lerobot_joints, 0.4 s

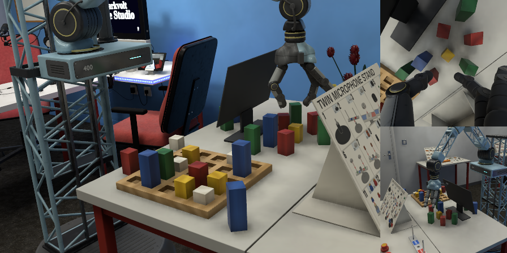R joints -22 46 0 90 0 44 -24, 746 274 947, 0 -1 -100, 70 72 0, 49, tips 0 -37 176, 30 122 159, 0 35 178, -30 123 159. Torso joints 568. Camera 1394 -863 1302, -66 68 -31, 73 67 -7
{"j1.pos": -22.0, "j2.pos": 45.8, "j3.pos": -0.3, "j4.pos": 90.2, "j5.pos": -0.1, "j6.pos": 44.0, "j7.pos": -24.0, "grip.pos": 32, "thumb_x.pos": 0.0, "thumb_y.pos": -37.4, "thumb_z.pos": 176.0, "index_x.pos": 30.3, "index_y.pos": 122.3, "index_z.pos": 159.2, "middle_x.pos": 0.0, "middle_y.pos": 35.4, "middle_z.pos": 178.1, "ring_x.pos": -30.3, "ring_y.pos": 122.7, "ring_z.pos": 158.9, "t1.pos": 568.3}

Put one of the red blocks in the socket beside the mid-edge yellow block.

{"j1.pos": -27.3, "j2.pos": 51.0, "j3.pos": 1.4, "j4.pos": 82.4, "j5.pos": -1.4, "j6.pos": 46.5, "j7.pos": -25.3, "grip.pos": 33, "thumb_x.pos": 0.0, "thumb_y.pos": -37.8, "thumb_z.pos": 176.1, "index_x.pos": 30.3, "index_y.pos": 125.0, "index_z.pos": 156.4, "middle_x.pos": 0.0, "middle_y.pos": 34.9, "middle_z.pos": 178.0, "ring_x.pos": -30.3, "ring_y.pos": 125.1, "ring_z.pos": 156.6, "t1.pos": 568.7}
